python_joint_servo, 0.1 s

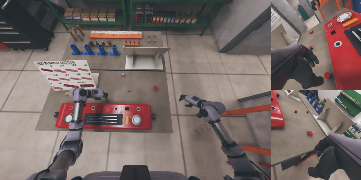R joints -20 49 114 58 -50 -22, 391 -391 142, 3 1 -100, 82 57 3, 40, tips 15 19 124, 23 74 126, 5 75 125, -11 40 66, -27 38 59. L joints 5 21 98 56 -87 -65, 439 281 105, 1 -3 -100, -33 94 -3, 38, tips 15 -20 125, 23 -73 126, 5 -73 126, -11 -40 66, -27 -38 59. Torso joints 668. Base. Head 0 69. Camera 216 0 875, 36 0 -93, 0 -100 0
right.servo_j([-0.345, 0.847, 1.996, 1.011, -0.881, -0.382])
right.gripper.move(0.040)
right.move_thumb(0.015, 0.019, 0.124)
right.move_index(0.023, 0.074, 0.126)
right.move_middle(0.005, 0.075, 0.125)
right.move_ring(-0.011, 0.040, 0.066)
right.move_little(-0.027, 0.038, 0.059)
left.servo_j([0.089, 0.359, 1.712, 0.984, -1.515, -1.134])
left.gripper.move(0.038)
left.move_thumb(0.015, -0.020, 0.125)
left.move_index(0.023, -0.073, 0.126)
left.move_middle(0.005, -0.073, 0.126)
left.move_ring(-0.011, -0.040, 0.066)
left.move_little(-0.027, -0.038, 0.059)
torso.move(0.668)
base.move(0.000, 0.000, 0.000)
head.move(-0.001, 1.201)

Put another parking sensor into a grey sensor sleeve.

right.servo_j([-0.345, 0.848, 1.995, 1.013, -0.880, -0.383])
right.move_little(-0.027, 0.038, 0.060)
left.servo_j([0.094, 0.342, 1.712, 0.969, -1.520, -1.135])
left.move_index(0.022, -0.073, 0.126)
